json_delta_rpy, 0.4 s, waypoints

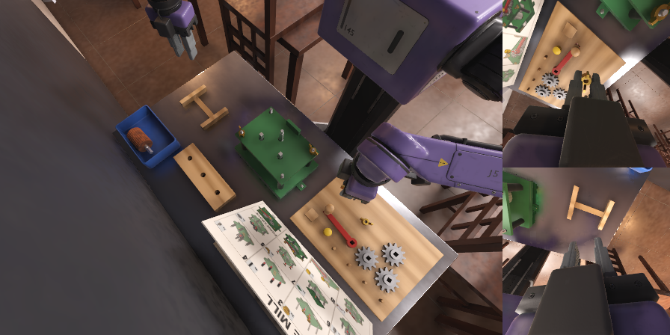R 495 -277 262, 0 1 -100, 54 -84 -1, 28. L 388 241 173, 0 1 -100, -86 -51 0, 17. Base. Camera 633 249 736, -16 -32 -93, -80 59 -6

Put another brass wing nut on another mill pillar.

{"right": {"position": {"x": 0.1, "y": -0.3, "z": -0.2}, "rotation": {"roll": 0.1, "pitch": 0.0, "yaw": 0.0}}, "left": {"position": {"x": 65.7, "y": -91.9, "z": 10.7}, "rotation": {"roll": -0.8, "pitch": -0.4, "yaw": 2.1}, "grip": 0.00}}
